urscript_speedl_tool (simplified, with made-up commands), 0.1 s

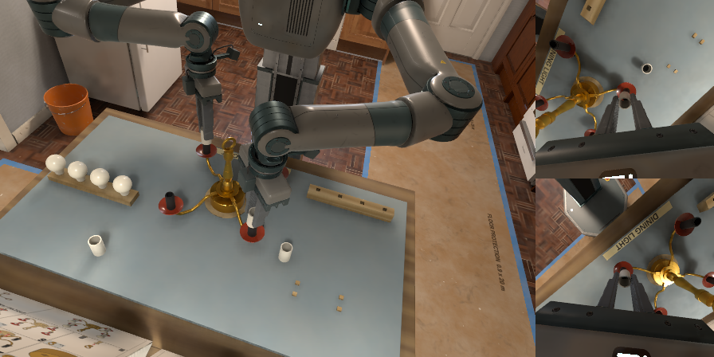R -99 628 735, 4 100 -8, 44 -9 -89, 26. L 36 628 472, -4 100 8, 45 9 -89, 27. Base. Camera 757, 8 73 68, 99 -10 0

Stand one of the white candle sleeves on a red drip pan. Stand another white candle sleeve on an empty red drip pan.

right: speedl(in_tool([-0.008, 0.001, 0.016, 0.15, -0.01, 0.00]), a=5)
right: rq_move(213)
left: speedl(in_tool([0.003, -0.001, 0.020, -0.21, 0.04, 0.00]), a=5)
left: rq_move(214)
set_base([0.000, 0.000, 0.00])
